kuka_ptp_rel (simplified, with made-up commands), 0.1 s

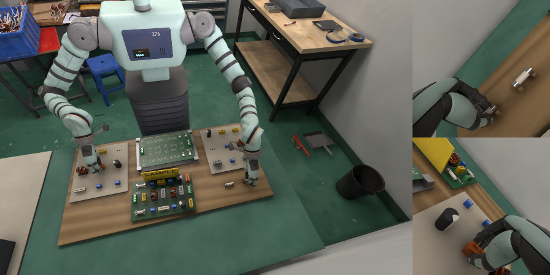R joints 14 47 -21 117 52 -88 64, 445 -278 45, 0 0 -100, 100 1 0, 12, tips 12 26 105, 20 50 106, 5 50 106. L joints 42 36 -23 67 53 -69 38, 625 309 31, 0 0 -100, -100 -1 0, 8, tips 13 -29 105, 21 -49 106, 6 -51 106. Torso joints 312. Base. Camera 897 32 757, -57 17 -80, 23 97 5

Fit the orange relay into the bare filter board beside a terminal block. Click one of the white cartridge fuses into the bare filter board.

R: GRIP(0.0)
R: SET_thumb({thumb_x 0.9, thumb_y 4.7, thumb_z -1.7})
R: SET_index({index_x -0.8, index_y -1.1, index_z -0.7})
R: SET_middle({middle_x 0.1, middle_y -1.0, middle_z -1.6})
L: GRIP(0.0)
L: SET_thumb({thumb_x 0.5, thumb_y -4.1, thumb_z -1.3})
L: SET_index({index_x -0.8, index_y 2.0, index_z -0.8})
L: SET_middle({middle_x -0.5, middle_y 2.3, middle_z -1.1})
